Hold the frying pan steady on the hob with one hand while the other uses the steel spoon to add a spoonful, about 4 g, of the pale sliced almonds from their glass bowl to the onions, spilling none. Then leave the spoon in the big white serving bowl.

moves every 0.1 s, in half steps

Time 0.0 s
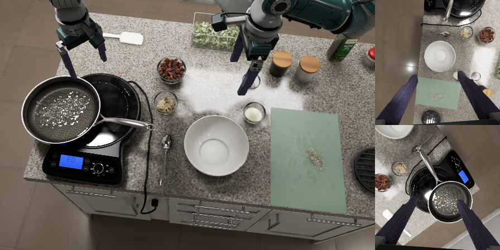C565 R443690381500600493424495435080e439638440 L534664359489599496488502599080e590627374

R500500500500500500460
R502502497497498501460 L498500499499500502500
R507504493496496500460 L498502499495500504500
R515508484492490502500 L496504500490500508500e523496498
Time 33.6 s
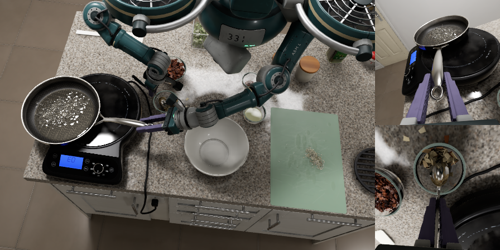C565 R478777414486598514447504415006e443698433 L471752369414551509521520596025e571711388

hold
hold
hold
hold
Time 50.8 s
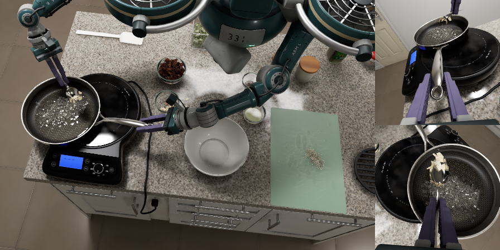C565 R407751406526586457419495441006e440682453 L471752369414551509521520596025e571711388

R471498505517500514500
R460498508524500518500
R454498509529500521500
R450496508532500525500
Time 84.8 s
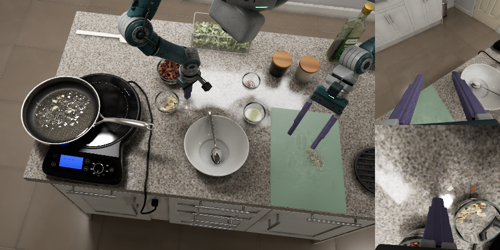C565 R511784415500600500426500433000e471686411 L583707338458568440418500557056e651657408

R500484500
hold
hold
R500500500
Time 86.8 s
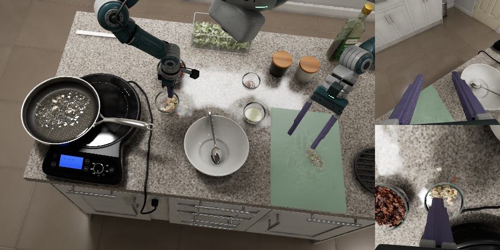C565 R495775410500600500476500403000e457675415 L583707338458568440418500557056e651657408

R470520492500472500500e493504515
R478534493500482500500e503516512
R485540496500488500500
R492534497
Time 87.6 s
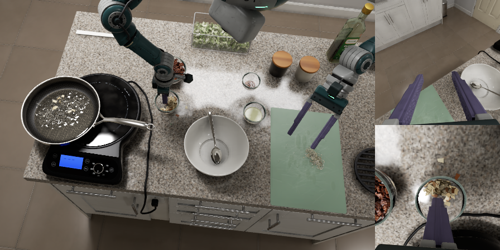C565 R490783409500600500489500401002e458678417 L583707338458568440418500557056e651657408

hold
hold
hold
hold
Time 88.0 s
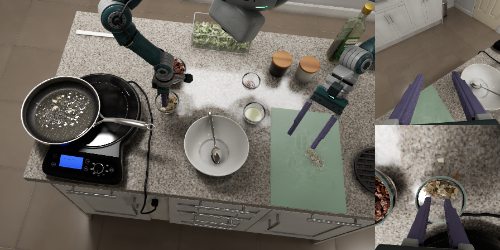C565 R490783409500600500489499401026e458678417 L583707338458568440418500557056e651657408

hold
hold
R502490501
R504480501
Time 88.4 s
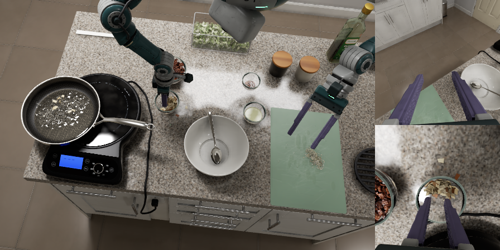C565 R490782409500600500489500401026e458678417 L583707338458568440418500557056e651657408

R508464499501498498500
R517458498501496498500
R534464496
R555480494500496500500
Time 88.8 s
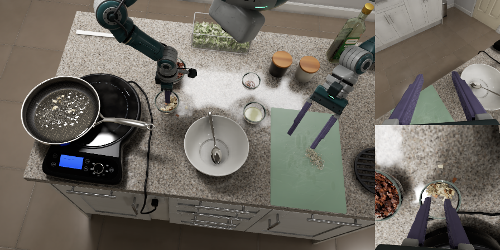C565 R495775408500600500491500400026e456675416 L583707338458568440418500557056e651657408

R572494492
R573502493
R563514493
R546526495500498500500
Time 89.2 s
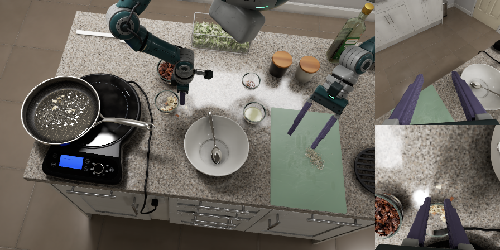C565 R506776407500600500492500400026e464680412 L583707338458568440418500557056e651657408

R527540498
R514548498
R504550498e528522499
R503546500
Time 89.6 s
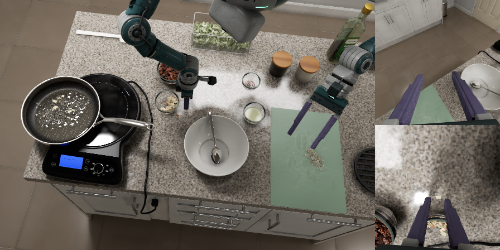C565 R510785407500600500493500400026e470686412 L583707338458568440418500557056e651657408

R502534501
R500524503
R500514500
R500510500
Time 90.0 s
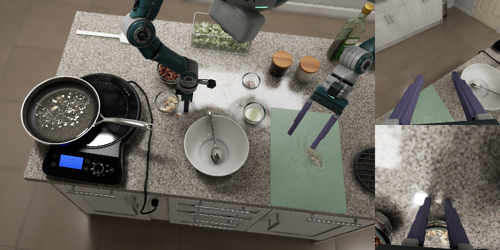C565 R510789407500600500492500400026e473688412 L583707338458568440418500557056e651657408

hold
hold
hold
R500502500500500500497
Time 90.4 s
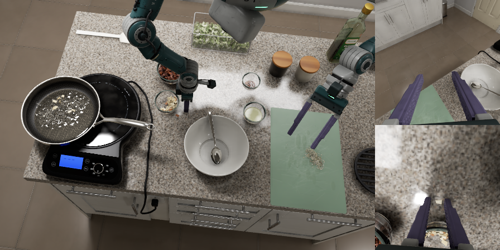C565 R510790407500600500493500400026e474688412 L583707338458568440418500557056e651657408

R500502500500500500496
hold
hold
hold
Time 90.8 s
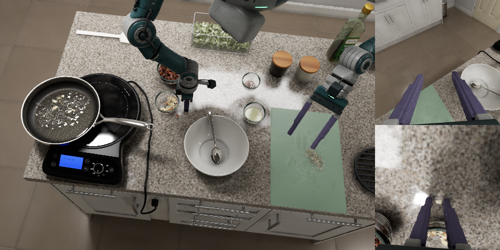C565 R510790407500600500492500400022e474688412 L583707338458568440418500557056e651657408

R500502500500500500497
hold
R500502500500500500497
hold
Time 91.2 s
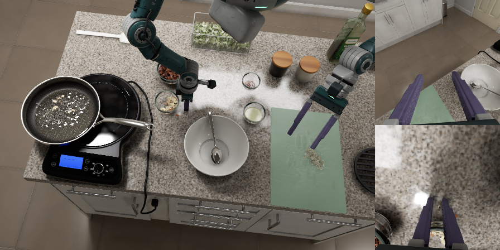C565 R510790407500600500492500400016e474688412 L583707338458568440418500557056e651657408

R500502500500500500497
hold
R500502500500500500497
hold
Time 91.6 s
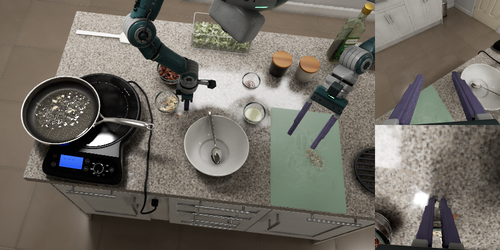C565 R510790407500600500492500400010e474688412 L583707338458568440418500557056e651657408

hold
R500500500
R500496500
R500490500
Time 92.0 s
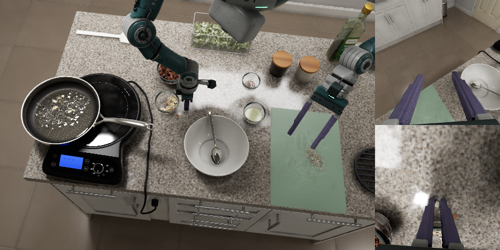C565 R510789407500600500492500400010e474688412 L583707338458568440418500557056e651657408

R500480500500500500504
R500480500
hold
R500496500
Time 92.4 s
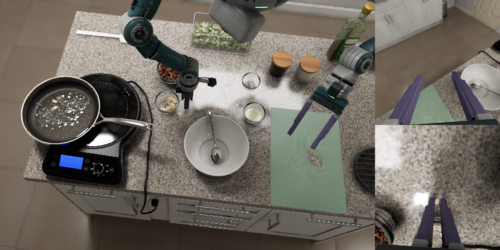C565 R510787407500600500492500400010e472687412 L583707338458568440418500557056e651657408

R500500500500500500504
R500500500500500500504
R498500499500500500504
R500500500500500500497
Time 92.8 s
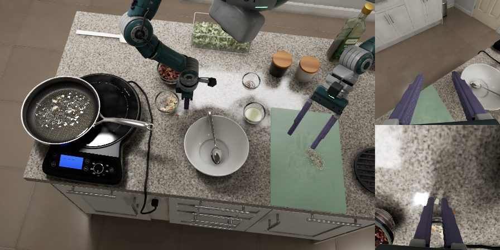C565 R510786407500600500492500400014e472687412 L583707338458568440418500557056e651657408

hold
hold
hold
hold
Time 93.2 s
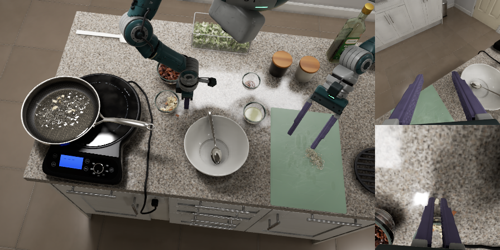C565 R510786407500600500492500400011e472687412 L583707338458568440418500557056e651657408

hold
R499502502500502500506
R497502500500504500500
R494506501500506500500
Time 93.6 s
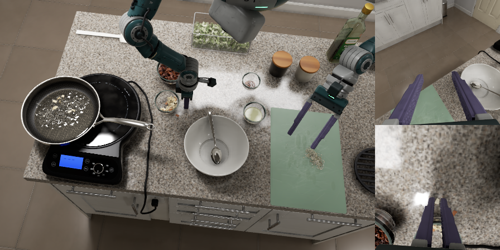C565 R510787407500600500491500400011e472687412 L583707338458568440418500557056e651657408

R493506502500508500500
R493508502500508500500
R495508504498506499500
R497510500498504499500
